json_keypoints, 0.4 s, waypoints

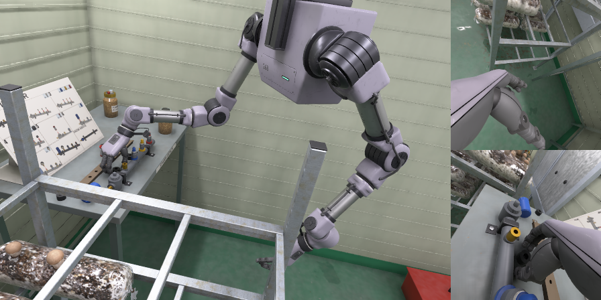R 544 -254 896, 0 0 -100, 82 58 0, 43, tips 15 18 124, 23 76 125, 5 76 125, -11 40 67, -27 38 60. L 49 136 758, 29 -85 -44, -56 -52 64, 96, tips 15 12 123, 26 -105 124, 5 -106 125, -16 -106 122, -40 -102 103. Base. Camera 547 742 1546, -36 -80 -48, -93 34 13
{"right": {"points": [544.5, -254.2, 1016.4, 518.6, -272.6, 896.4, 570.4, -236.0, 896.4], "thumb": [14.8, 17.6, 124.4], "index": [23.1, 76.1, 125.2], "middle": [5.0, 76.1, 125.1], "ring": [-11.3, 40.0, 66.5], "little": [-27.0, 37.7, 59.8]}, "left": {"points": [14.8, 237.6, 811.6, 16.9, 105.3, 795.6, 82.0, 166.2, 721.3], "thumb": [15.0, 12.0, 123.1], "index": [25.9, -105.5, 124.4], "middle": [5.0, -106.2, 125.3], "ring": [-16.1, -106.3, 121.7], "little": [-39.7, -102.0, 103.2]}, "base": [0.0, 0.0, 0.000]}

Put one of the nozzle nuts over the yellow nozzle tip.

{"right": {"points": [544.2, -254.2, 1016.5, 524.4, -268.4, 896.5, 564.0, -240.3, 896.4], "thumb": [14.8, 25.5, 124.4], "index": [22.8, 67.8, 125.2], "middle": [5.0, 67.8, 125.1], "ring": [-11.3, 40.8, 65.9], "little": [-27.1, 37.7, 60.1]}, "left": {"index": [25.9, -105.4, 124.4]}, "base": [0.2, 0.0, 0.000]}
